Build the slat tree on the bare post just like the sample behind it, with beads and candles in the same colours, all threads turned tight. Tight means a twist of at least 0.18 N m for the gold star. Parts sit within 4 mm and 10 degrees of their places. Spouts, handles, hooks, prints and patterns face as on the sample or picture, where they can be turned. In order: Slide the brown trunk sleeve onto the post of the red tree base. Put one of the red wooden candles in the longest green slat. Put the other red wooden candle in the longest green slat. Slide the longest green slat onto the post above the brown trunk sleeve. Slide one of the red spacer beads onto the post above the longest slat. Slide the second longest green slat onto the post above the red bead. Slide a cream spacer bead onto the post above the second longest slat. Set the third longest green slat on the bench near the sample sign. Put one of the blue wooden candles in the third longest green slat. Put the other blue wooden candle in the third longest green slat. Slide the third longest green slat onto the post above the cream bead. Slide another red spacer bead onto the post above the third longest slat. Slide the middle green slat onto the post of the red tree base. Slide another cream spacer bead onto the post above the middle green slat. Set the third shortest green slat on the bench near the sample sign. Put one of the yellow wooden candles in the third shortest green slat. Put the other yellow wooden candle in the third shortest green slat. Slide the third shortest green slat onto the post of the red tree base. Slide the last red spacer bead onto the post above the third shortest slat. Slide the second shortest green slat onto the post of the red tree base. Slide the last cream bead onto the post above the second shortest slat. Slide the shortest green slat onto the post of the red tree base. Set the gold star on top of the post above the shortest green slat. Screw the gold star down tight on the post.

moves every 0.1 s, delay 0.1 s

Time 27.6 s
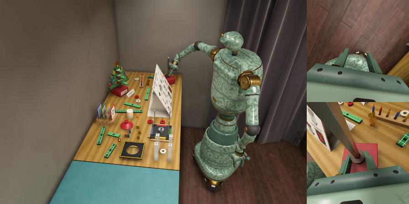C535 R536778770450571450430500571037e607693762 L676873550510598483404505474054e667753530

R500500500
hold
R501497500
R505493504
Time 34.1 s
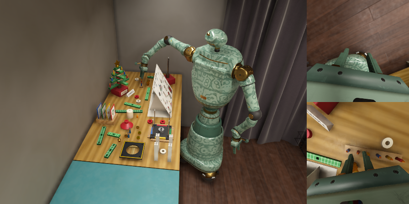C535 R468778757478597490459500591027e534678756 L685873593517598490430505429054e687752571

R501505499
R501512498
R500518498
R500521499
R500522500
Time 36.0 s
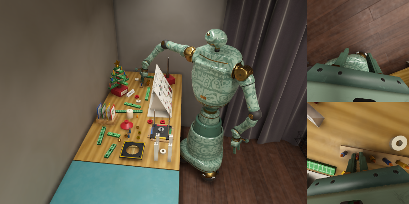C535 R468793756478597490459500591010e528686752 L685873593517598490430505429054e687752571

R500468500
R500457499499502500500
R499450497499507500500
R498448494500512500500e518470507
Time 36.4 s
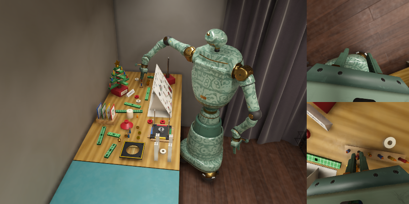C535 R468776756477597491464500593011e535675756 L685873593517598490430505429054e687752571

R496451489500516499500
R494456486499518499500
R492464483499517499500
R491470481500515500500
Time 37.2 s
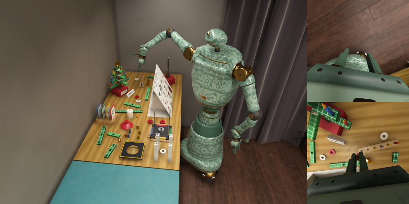C535 R462750743476597501503500600010e537660753 L685873593517598490430505429054e687752571

R497497495
hold
hold
hold
B501500503
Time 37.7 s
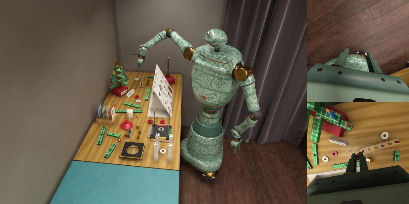C535 R461749742476597501505500600010e537660753 L685873593517598490430505429054e687752571

B503501513
B507503528
B510505543
B513506554
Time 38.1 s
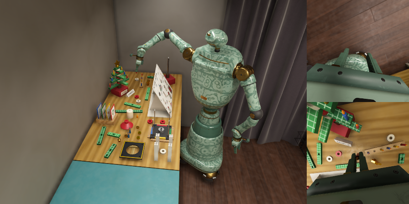C535 R454749727476597499497500600010e529660743 L688873595518598491435505424054e692752573

B515507564
B517508571
B518509575
B518509574
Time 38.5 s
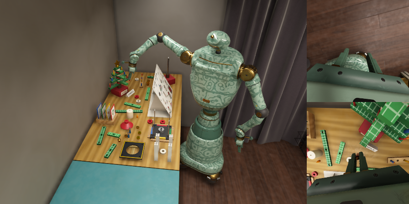C535 R442749683476597495477500597010e511660713 L697873600519598495452505413054e705752580

B516508571
B515507565
B513506557
B511505545
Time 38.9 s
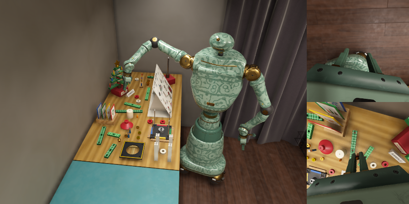C535 R438749639478597490459500591010e500660682 L705873607520598499469505405054e717752589

B508504531
B504502516
hold
hold
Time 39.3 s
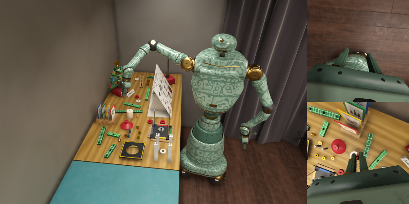C535 R439749625478597489453500588010e498660672 L707873610520598500475505403054e720752592

hold
hold
hold
hold
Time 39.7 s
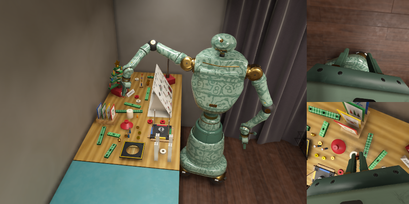C535 R439749625478597489453500588010e499660673 L707873610520598500475505403054e720752592

R500499500
R498498496500502500500
R495498493500505500500
R488502496500508500500
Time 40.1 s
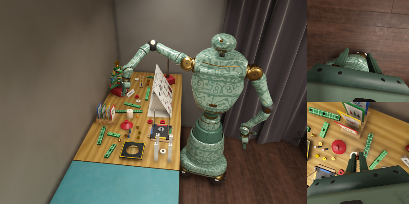C535 R438748624478597489456500590010e498660671 L707873610520598500475505403054e720752592

R482508503500510500500
R478517513500513500500
R477527520500516500500
R478536522500519500500
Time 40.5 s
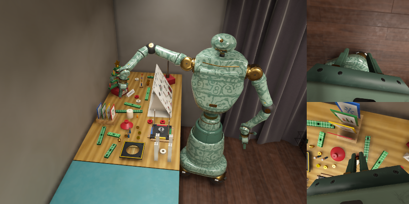C535 R429755628477597494474500597010e494667668 L707873610520598500475505403054e720752592

R481542520500519500500
R486548516500514501500
R490551513500509501500
R494548508500505501500
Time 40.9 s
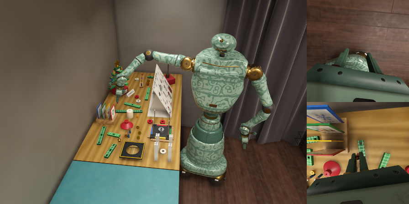C535 R423775635476597498495501600010e490681662 L707873610520598500475505403054e720752592

R497541504
R499530502
R500519501
R500509500
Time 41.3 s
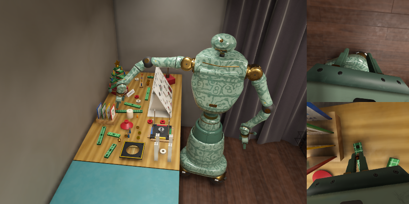C535 R422789636476597499496500600010e489691658 L707873610520598500475505403054e720752592

hold
hold
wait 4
R494500501
R488500501
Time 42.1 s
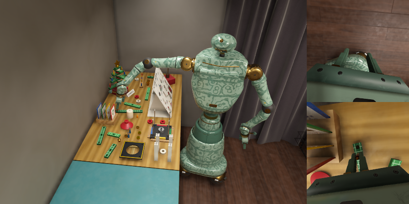C535 R421789636476597499496500600010e489693657 L707873610520598500475505403054e720752592

R486501501
R488502501
R493504501
R498505501
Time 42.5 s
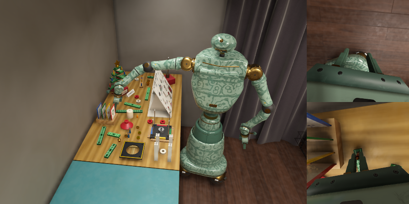C535 R416790637476597499496500600010e489699653 L707873610520598500475505403054e720752592

R500506501501500500500
R500507500
R500509500
R500511500
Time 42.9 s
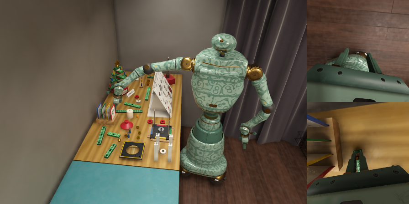C535 R416793637476597499496500600010e489702651 L707873610520598500475505403054e720752592

R500514500
R500514500
R500515500
R500515499500500499500
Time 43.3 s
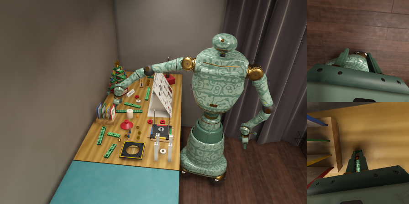C535 R416794637475597499496500600010e490705649 L708873610519598500475505403054e720752592

hold
hold
R500508500
R501502500500500499513
R501500500
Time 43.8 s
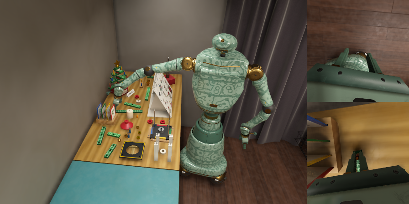C535 R415794637475597499497500600010e490704651 L707873610519598500475505403054e720753592

hold
hold
R500497500
R500492501
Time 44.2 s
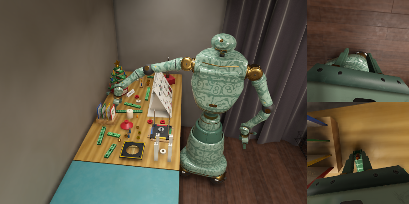C535 R416794637476597499497500600023e490703651 L707873610520598500475505403054e720752592

R502483500
R504469500
R504458500
R503451500
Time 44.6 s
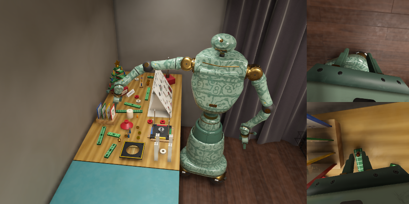C535 R417784637476597499497500600023e489691657 L707873610520598500475505403054e720752592

R503447500
R504446501
R505446502500499499505
R508449502500500499500e511470517
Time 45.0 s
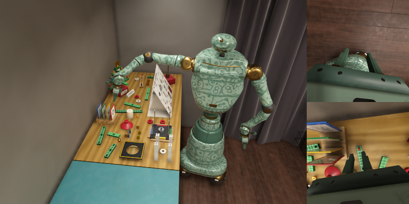C535 R418763637475597500497500600023e491675664 L707873610520598500475505403054e720752592

R512455503500502500500
R516469504500504500500
R518482505500505499500
R515495504499505499500
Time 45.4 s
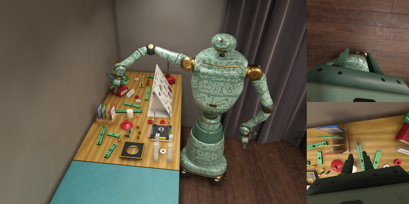C535 R423746638475597501500500600028e496664670 L707873610520598500475505403054e720752592

R510502503499504499500
R505503501
R502501501
hold
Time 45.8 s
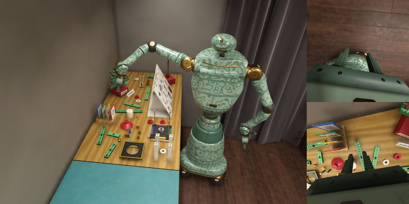C535 R427746639476597501505500600028e497662671 L707873610520598500475505403054e720752592

hold
hold
R500495500e500491497 L500495499e503495508
R500487500e499480494 L500487499e507486517
R500478501e500472494 L501479500e509479520
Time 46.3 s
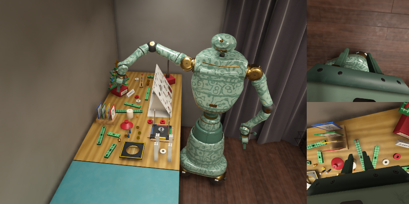C535 R427745640476597501505500600028e497658670 L707871609520598500475505403054e721750595

R501474501e501469495 L501475500e510475519
R500474500e501470496 L500474500e509475517
R500476499e500473496 L500475501e506476515
R500478499e500474497 L501477501e503478513
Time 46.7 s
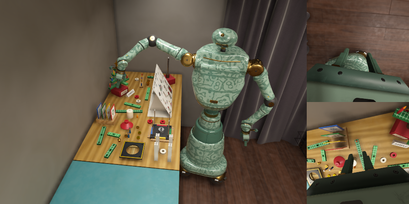C535 R427734640476597501505500600028e497646668 L707860609519598500475505403054e725739602

R500478500e500475496 L501479501e502479514
R500482500e499477496 L500483501e499482515
R500490500e498483495 L501490501e496488515
Le496495510
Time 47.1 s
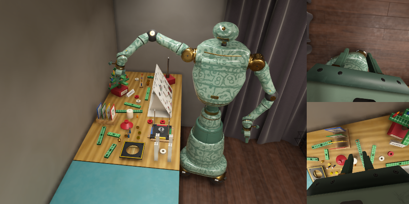C535 R427726640476597501505500600028e497637666 L707852610519598500475505403054e725731608

L500499501
hold
hold
hold
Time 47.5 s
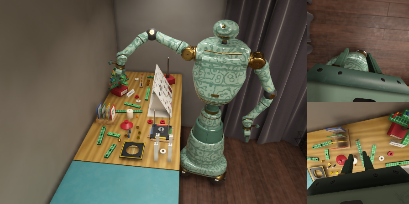C535 R427726640476597501505500600028e497636666 L707852610519598500475505403054e724731609

B497499495
B488496484
B476493469
B466490456
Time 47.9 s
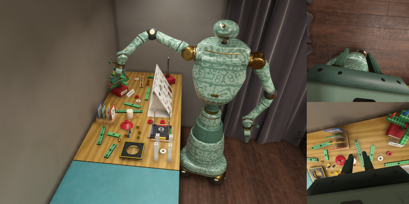C535 R427726648476597502508500600028e498636677 L706852610519598500472505404054e723731610

B460489447
B457488444
B460489448
B466491456
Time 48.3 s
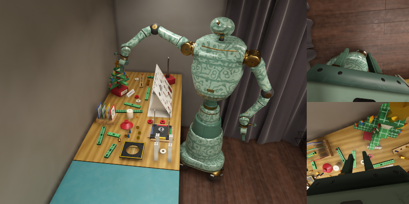C535 R432726698477597505523500597028e506636715 L702852617519598496458505409054e718731613

B476493468
R500499497501500500500 B488496483
B494497491
B491494486
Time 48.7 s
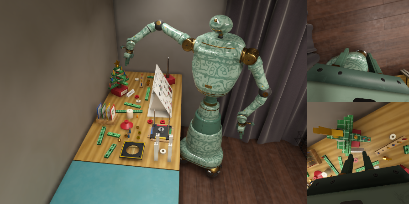C535 R437726723477597507531500595028e511636730 L700852620519598495451505413054e716731615

B483489474
B475485463
B469482455
B466480451
